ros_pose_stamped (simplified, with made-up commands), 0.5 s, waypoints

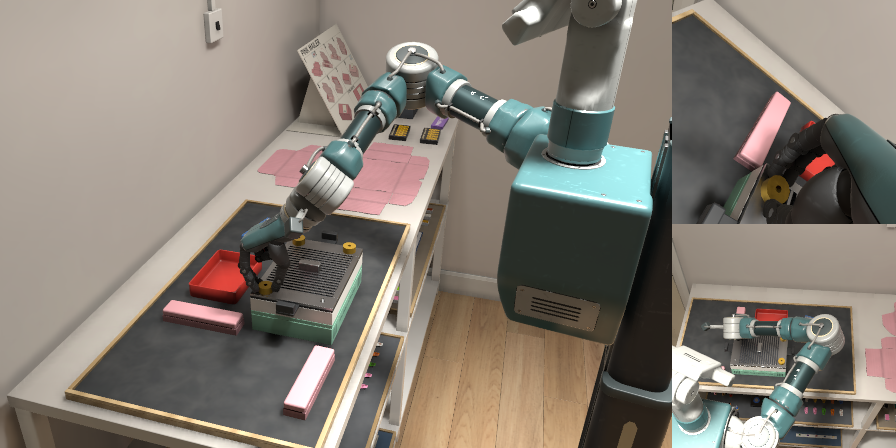R 511 38 110, -1 0 -100, 99 16 -1, 17, tips 15 28 124, 24 60 125, 7 60 125, -10 42 57, -22 42 51. Base. Camera 21 855 743, 35 -81 -48, -91 -41 2
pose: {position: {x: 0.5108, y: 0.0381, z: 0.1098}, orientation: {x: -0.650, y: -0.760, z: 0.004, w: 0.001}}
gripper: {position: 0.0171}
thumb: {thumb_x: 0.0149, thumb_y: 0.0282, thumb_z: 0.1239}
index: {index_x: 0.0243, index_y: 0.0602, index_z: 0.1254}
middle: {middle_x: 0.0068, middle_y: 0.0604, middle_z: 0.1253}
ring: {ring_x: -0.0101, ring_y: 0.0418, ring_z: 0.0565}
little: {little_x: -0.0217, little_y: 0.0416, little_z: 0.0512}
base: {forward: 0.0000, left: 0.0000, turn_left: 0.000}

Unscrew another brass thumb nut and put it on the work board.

pose: {position: {x: 0.5093, y: 0.0390, z: 0.1095}, orientation: {x: -0.562, y: -0.827, z: 0.002, w: 0.002}}
gripper: {position: 0.0023}
thumb: {thumb_x: 0.0171, thumb_y: 0.0505, thumb_z: 0.1166}
index: {index_x: 0.0215, index_y: 0.0464, index_z: 0.1203}
middle: {middle_x: 0.0059, middle_y: 0.0479, middle_z: 0.1197}
ring: {ring_x: -0.0105, ring_y: 0.0421, ring_z: 0.0564}
little: {little_x: -0.0214, little_y: 0.0417, little_z: 0.0507}
base: {forward: -0.0001, left: 0.0000, turn_left: 0.000}
